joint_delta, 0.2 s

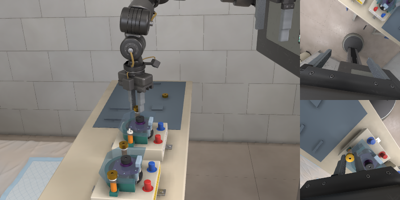R joints 98 13 -112 86 -70 9 122, 562 -128 108, 0 0 -100, -66 76 0, 24. L joints 143 27 -83 144 -59 51 -135, 256 142 403, 0 0 -100, 0 -100 0, 110. Torso joints 830. Base. Camera 684 932 623, -14 -90 -42, -98 18 -4

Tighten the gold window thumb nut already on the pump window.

R490503523494478491776476 L501500500499499502499500 T499 B500500500
